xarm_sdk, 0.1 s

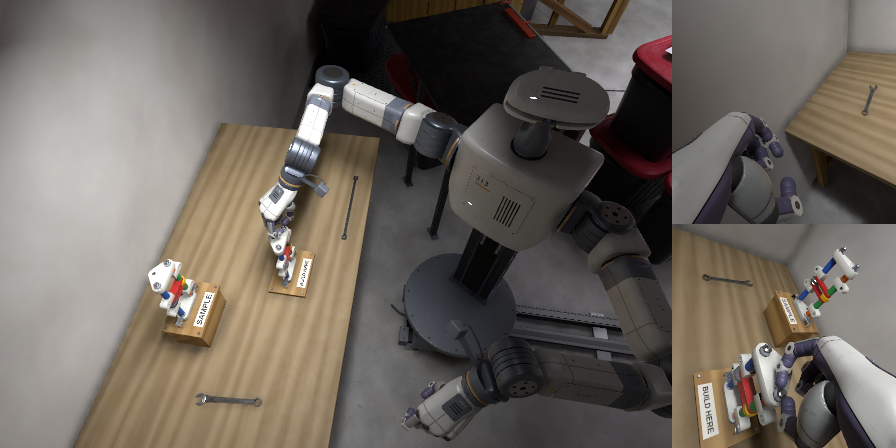R 498 -394 197, 3 5 -100, 99 -16 2, 0, tips 10 35 107, 25 55 109, 7 45 74, -9 41 66, -21 40 60. L 632 138 278, 2 -36 -93, -100 4 -4, 14, tips 17 -26 107, 17 -68 108, 6 -43 74, -10 -40 66, -22 -39 60. Base. Camera 840 169 1157, -39 -40 -83, -68 73 -4
right.set_servo_cartesian([498.0, -394.3, 196.7, 178.8, -2.9, 80.6])
right.set_gripper_position(0)
right.move_thumb(9.7, 35.4, 107.1)
right.move_index(25.3, 54.7, 108.8)
right.move_middle(6.8, 44.6, 74.3)
right.move_ring(-9.4, 41.3, 66.3)
right.move_little(-20.8, 39.8, 59.8)
left.set_servo_cartesian([632.1, 138.2, 278.1, -177.7, -21.3, -93.1])
left.set_gripper_position(125)
left.move_thumb(17.4, -26.5, 106.7)
left.move_index(17.2, -67.6, 107.8)
left.move_middle(6.4, -43.4, 74.0)
left.move_ring(-10.1, -39.9, 66.2)
left.move_little(-21.7, -38.8, 59.7)
base.move(0.0, 0.0, 0.0)

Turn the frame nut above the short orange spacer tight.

right.set_servo_cartesian([498.1, -394.2, 196.1, 178.9, -2.9, 80.5])
right.set_gripper_position(2)
right.move_thumb(16.3, 38.4, 105.1)
right.move_index(21.7, 52.8, 106.8)
right.move_middle(6.8, 44.6, 74.4)
right.move_ring(-9.4, 41.3, 65.6)
right.move_little(-20.5, 39.9, 59.9)
left.set_servo_cartesian([632.2, 138.2, 278.0, -177.7, -21.3, -93.1])
left.move_thumb(17.2, -26.0, 106.5)
left.move_index(17.1, -67.7, 107.5)
left.move_middle(6.4, -43.5, 74.2)
left.move_ring(-10.2, -39.8, 66.2)
left.move_little(-21.4, -38.8, 59.7)
